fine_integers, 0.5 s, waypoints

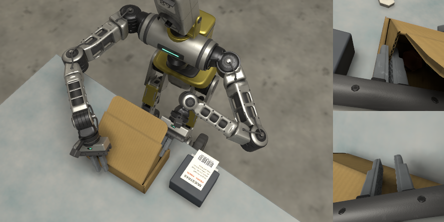R 616 6 77, 32 48 -82, 38 -86 -35, 20. L 476 167 131, 85 -3 -53, -3 -100 1, 3. Base. Camera 937 395 1403, -43 -20 -88, -49 87 4
61561,560,7678,-26032,-4213,-5691,1989,47632,16717,13128,27218,-316,15172,290,0,0,0

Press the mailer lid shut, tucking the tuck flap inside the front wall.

61563,588,7569,-26037,-4200,-5703,1989,47753,16812,12849,27358,-316,14935,1990,-7,4,3
